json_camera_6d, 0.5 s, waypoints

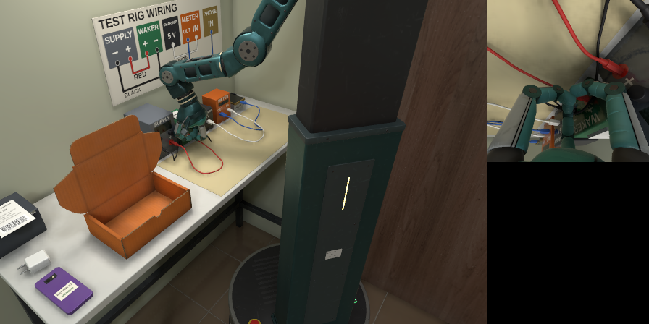R -168 -79 1192, -6 64 76, -78 -51 36, 4, tips 0 4 127, 11 6 137, -12 7 137. Base. Camera 641, -1 -82 -57
{"arm": {"position": [-0.168, -0.079, 1.192], "rotation": [-0.620, 0.577, -0.532, -0.783, -0.506, 0.363], "gripper": 0.004, "thumb": [0.000, 0.004, 0.127], "index": [0.011, 0.006, 0.137], "middle": [-0.012, 0.007, 0.137]}, "base": [0.000, 0.000, 0.000]}

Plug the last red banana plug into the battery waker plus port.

{"arm": {"position": [-0.164, -0.090, 1.173], "rotation": [-0.614, 0.610, -0.501, -0.782, -0.559, 0.276], "gripper": 0.029, "thumb": [0.000, -0.026, 0.139], "index": [0.021, 0.012, 0.136], "middle": [-0.016, 0.009, 0.136]}, "base": [0.001, 0.000, 0.000]}
